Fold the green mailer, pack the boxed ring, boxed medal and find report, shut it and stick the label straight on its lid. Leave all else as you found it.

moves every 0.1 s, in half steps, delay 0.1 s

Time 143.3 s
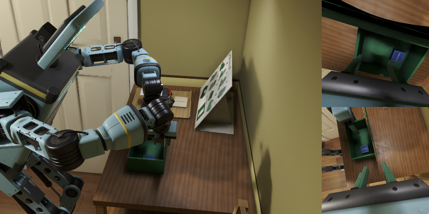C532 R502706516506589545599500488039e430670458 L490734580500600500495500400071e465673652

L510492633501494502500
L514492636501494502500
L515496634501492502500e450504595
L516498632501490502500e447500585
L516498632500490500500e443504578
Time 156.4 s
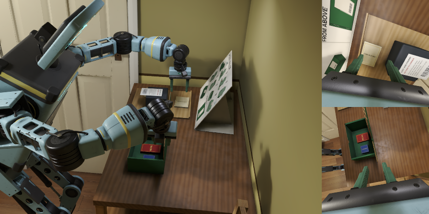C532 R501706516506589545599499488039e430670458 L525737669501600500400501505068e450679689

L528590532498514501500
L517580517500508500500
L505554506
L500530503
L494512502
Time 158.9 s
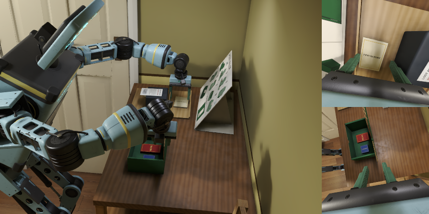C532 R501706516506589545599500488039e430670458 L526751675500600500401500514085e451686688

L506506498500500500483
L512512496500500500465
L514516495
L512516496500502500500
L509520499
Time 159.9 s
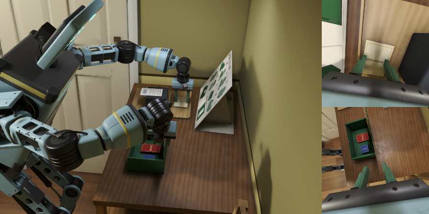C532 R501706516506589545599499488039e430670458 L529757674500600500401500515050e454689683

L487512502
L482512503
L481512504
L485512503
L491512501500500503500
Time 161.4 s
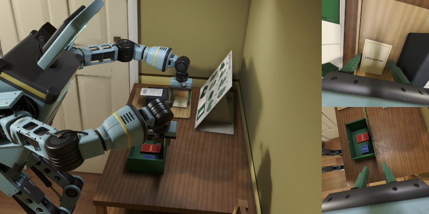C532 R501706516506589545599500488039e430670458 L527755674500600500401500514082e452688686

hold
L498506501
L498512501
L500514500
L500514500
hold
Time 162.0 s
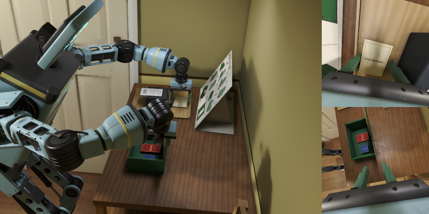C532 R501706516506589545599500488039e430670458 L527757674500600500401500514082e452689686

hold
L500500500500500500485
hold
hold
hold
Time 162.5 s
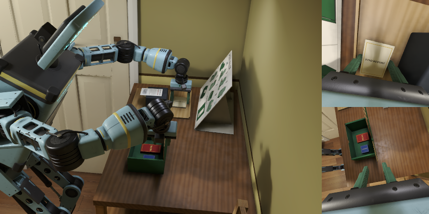C532 R501706516506589545599500488039e430670458 L527758674500600500401500514074e452690686

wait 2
L502446499e495468506
L501392494500496500500e491446511
L486382471499484498500e488444518
L467414440500468500500
L454452415501452502500
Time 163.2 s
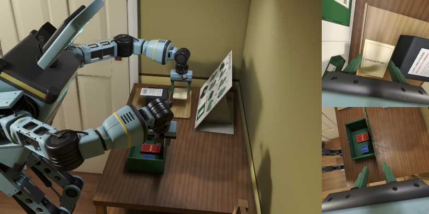C532 R501706516506589545599500488039e430670458 L526741671500600500400500508074e451681688

L445484396498444501500
L440500388498440501500e500490500
L437502385498436501500
L436500381498434501500
L436502381498434501500
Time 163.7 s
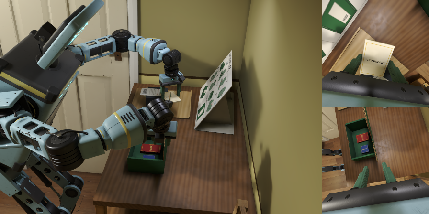C532 R501706516506589545599500488039e430670458 L511734644501600500410501457074e449676690

L438502379498436501500e528492460
L441502380498436501500e533488449
L451502377500442500500e538492436
L465502372500448500500e542490418
L477504369498454501500
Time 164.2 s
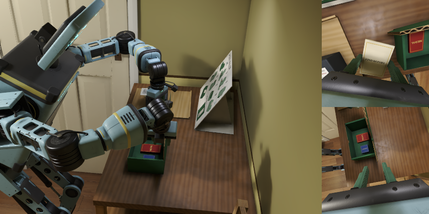C532 R501706516506589545599500488039e430670458 L495735612501600500449500414074e457675678

L487506369498458501500
L491508371500460500500
L492508375499462498500e523502388
L493504419499476498500e510498429
L497500472e502498476
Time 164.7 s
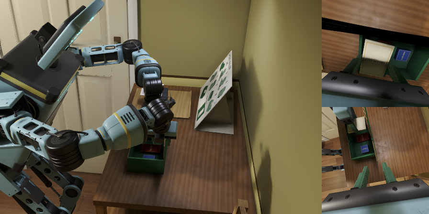C532 R502706516506589545599500488039e430670458 L490737576500600500487500401074e466675649

Le500500500
hold
hold
L502536499
L502570499
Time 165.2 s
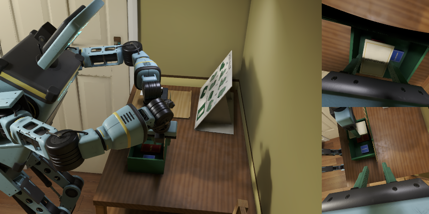C532 R501706516506589545599500488039e430670458 L490737573500600500491500400074e466675646

L501582502
L501574502e500534497
L500552500e501520494
L500530500
L500512500
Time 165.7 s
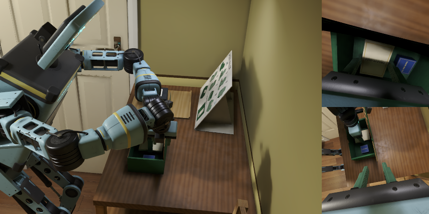C532 R501706516506589545599500488039e430670458 L490755573500600500491500400074e467684644

hold
hold
L500502500500500500510
hold
hold
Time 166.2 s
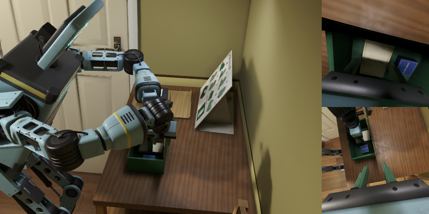C532 R501706516506589545599499488039e430670458 L490756573500600500491500400076e467685644

hold
L500494500
L500460500
L501422502
L500406510
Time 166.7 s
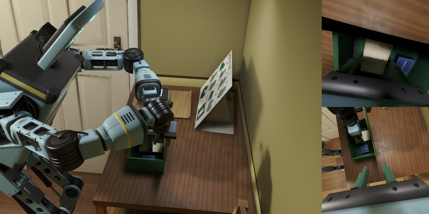C532 R502706516506589545599500488039e430670458 L490751573500600500491500400084e467683645

L502412523499506498488e494452529
L509430550489528491500e485462575
L513448577478550484478e474486617
L514456591474562481500e459500638
L514458591473564480489e448510631
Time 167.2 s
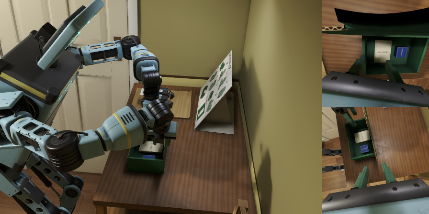C532 R501706516506589545599500488039e430670458 L492731586507599488465491407059e464673661

L513456587473564480500e440514619
L515458586473564480493e435516605
L523458572473564480500
L531460557473566480500
L545466532472568478500
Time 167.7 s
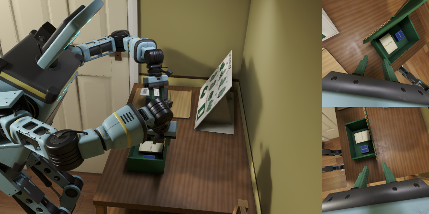C532 R501706516506589545599499488039e430670458 L497719608509590457416484448041e448677692

L556470509474568477500
L562472497474566477500
L558474495475562479500
L535486497482538486500
L512496499494514495500
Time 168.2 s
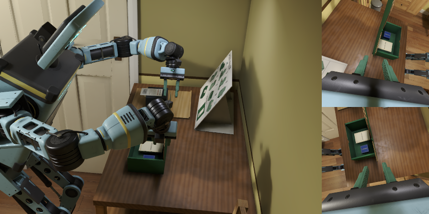C532 R502706516506589545599500488039e430670458 L512711610492576435400496508041e452684687

hold
hold
R503522510500498500496 L496524481500498497490e500500503
R508544521500498500490 L492546461500498497471e500510500
R509552526501498502500 L492556454500498497500e506524491
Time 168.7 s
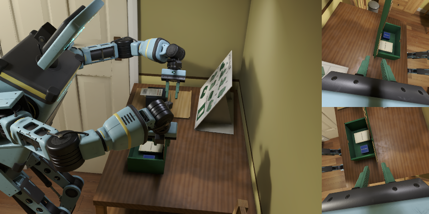C532 R502709518505589545599500489029e431671458 L512714607493575435400499510026e453685686

R508548524501498502483 L495548459e506522488
R505550524 L497530475
R502546523500500500485 L499510491500500500488
R502526516
R496514508500504500500 L497500500500496500500
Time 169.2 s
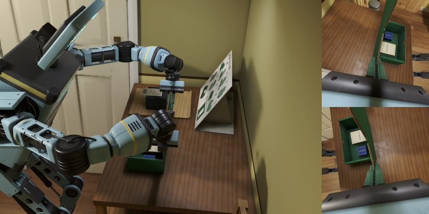C532 R504721523505589546599500490003e434677461 L511722600494576435400500509003e454689684

R487514509498528501500 L490500500500472500500
R479514512498554501500e468484466 L480500497501446502500
R474514516500562500500 L474500494501436502500
R476514517498560501500 L475500493501440502500
R481514518498558501500 L480502490501444502500
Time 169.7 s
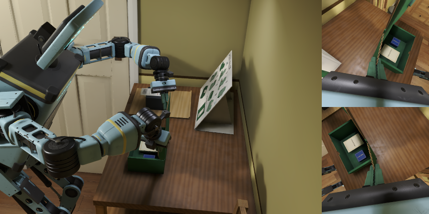C532 R499721525522589541588500453002e428674455 L506722600520575437405501470002e447686693

R484514519498556501500 L481502487501446502500
R482514520498556501500e503476505 L480502485501446502500e507508493
R481516521499556496500 L477504482499444498500e516534478
R482518523500556493500e515500514 L479508481498444494500e524544468
R483518524501560492500e526512523 L481508477497442492500e537534452
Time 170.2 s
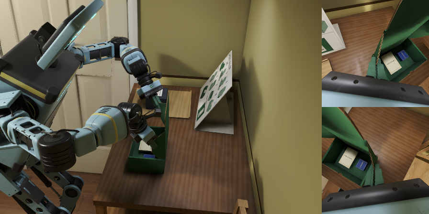C532 R494721530543587524551498414002e426668454 L500723597552573456434503425002e446687694

R486518525503564490500 L481508474495438494500e549522431
R489520525503566490500 L483510473494436492500
R491520526505566489500 L486510471491438491500
R488526518505552479500 L485514479490452483500
R483532510502530469500 L481522487491472470500
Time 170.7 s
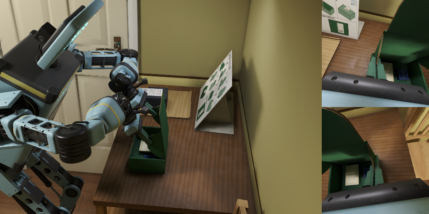C532 R490723537560580496494500400002e435669465 L495724591577563491488501401002e458696674

R479536505499514464500 L478526496493488463500e501536474
R480536502498508462500 L477528499495496462500e493542487
R480538500494500460500 L480530502496502461500
R482536496490494463514e514534519 L484530504499506461500
R487526495491496474500 L488522504500508473500
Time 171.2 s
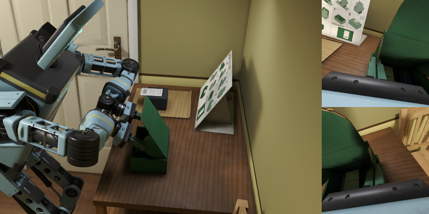C532 R484731539586551491487503401002e440678470 L489732590596529494495498400002e459707667

L494510502
R500502500497500500500
R500502500498500501504
R484510499500500517500
R462520498501498539505
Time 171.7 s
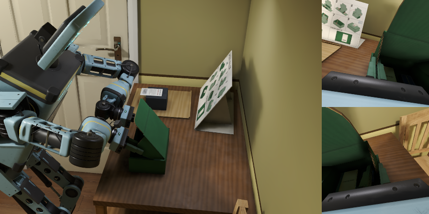C532 R483734538589545490489501401020e442681473 L488733590597521492492499400002e457710668

R455516475502498548500e470476455
R466502446503498545503e446462425
R488476445488480535500e439444428 Le500498500
R508448467470452527503e445424454
R521432485458436520500
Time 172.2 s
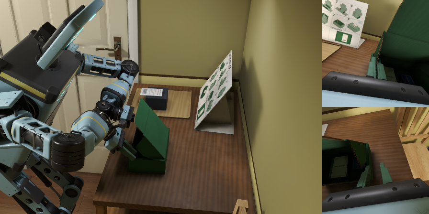C532 R475733529567574495502492400031e432673459 L488733590597521492492499400002e457709668

R522428489457432519503
R522432486457434519500e463416500
R521436485458436518500e467422506
R519436486460438516503e476446508
R519436486460438516500e486466508
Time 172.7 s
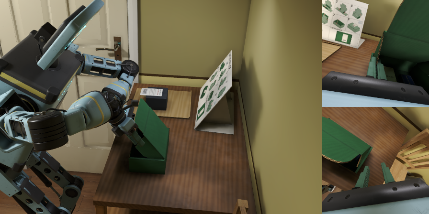C532 R481714525554584502561463430037e421651456 L488733590597521492492499400002e458710667

R520434490458436518504e506494508
R523436505460436519500e529506523
R524444530464442521504e542490548
R520468569478464518500e552478576 L498502501498500501500
R514494601493488515500e558482591
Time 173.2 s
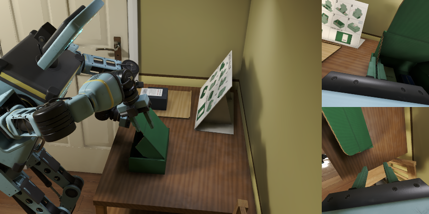C532 R487697528538593497592462488045e424647463 L488733590597521492492499400002e458709667

R507510613499498516500e557490597
R503512611501500514505e551498599
R500516613502500516500e545504601 L500502500
R499516602502500516500e535508593
R499510560
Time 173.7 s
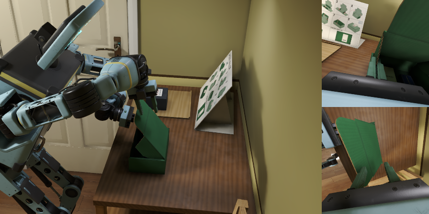C532 R488699559523597497597477491050e439645489 L488733590598521492492499400002e458710667

R498504518501500502500
hold
hold
hold
R500502500501500502505
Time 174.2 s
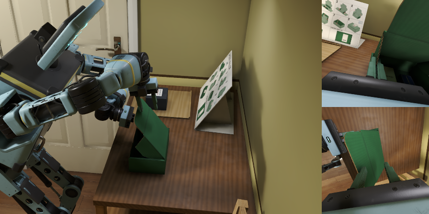C532 R488700564521598498597479490050e442646497 L488733590598521492492499400002e458710667

R491520501501498509500
R483538500502498516506
R483550500501498519500
R487554499501500522506
R494560499501500522500
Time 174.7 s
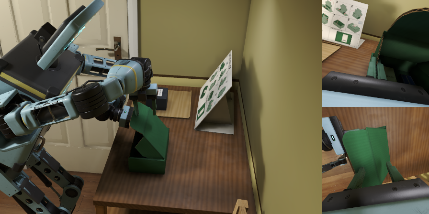C532 R485708564509600500599491491067e444650496 L488734590598520491491499400002e458710667

R499558498501500522500e517536513
R509552499501500519500
R515548497499500513479
R520538498497500482500
R523528498497500451461
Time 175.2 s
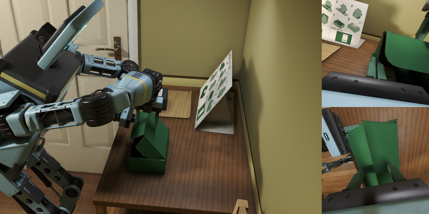C532 R486721564492600501599508492058e448660499 L488733591598520492492500400002e458710667

R525516497495500435500e482458478
R520512498494500437500
R513508498496500461500
L499502498498500501514
hold
